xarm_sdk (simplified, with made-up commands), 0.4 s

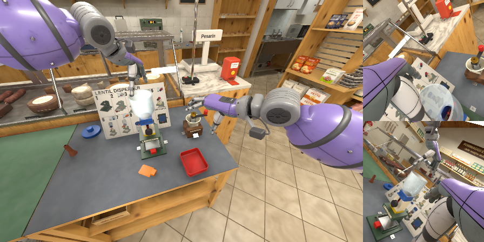R 458 -67 317, 28 38 -88, 53 70 47, 96, tips 15 -12 123, 21 106 124, 4 106 125, -13 107 122. L 589 168 382, 1 2 -100, -98 22 -1, 73, tips 15 13 123, 16 -106 124, 6 -45 82, -11 -40 78. Base. Head 0 41. Camera 134 0 597, 75 0 -66, 0 -100 0
right.set_servo_cartesian([458.3, -67.1, 316.8, 151.9, -0.4, 143.1])
right.set_gripper_position(850)
right.move_thumb(15.0, -12.1, 123.0)
right.move_index(21.1, 105.7, 124.2)
right.move_middle(4.0, 106.4, 125.3)
right.move_ring(-12.5, 106.7, 121.6)
left.set_servo_cartesian([589.1, 168.0, 381.6, -179.5, 1.1, -102.4])
left.set_gripper_position(650)
left.move_thumb(15.3, 12.7, 122.8)
left.move_index(15.9, -106.4, 123.5)
left.move_middle(5.6, -45.0, 82.0)
left.move_ring(-10.6, -40.1, 77.9)
base.move(0.0, 0.0, 0.0)
head.move(-0.1, 41.3)

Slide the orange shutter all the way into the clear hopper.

right.move_thumb(14.9, -12.0, 123.1)
right.move_index(21.1, 105.6, 124.3)
right.move_ring(-12.6, 106.7, 121.6)
left.set_servo_cartesian([581.7, 166.4, 381.1, -179.5, 2.3, -102.4])
left.set_gripper_position(593)
left.move_thumb(15.3, 6.8, 124.5)
left.move_index(15.5, -100.5, 125.2)
left.move_middle(6.6, -43.4, 74.4)
left.move_ring(-9.8, -39.9, 66.8)
base.move(0.1, -0.1, 0.0)
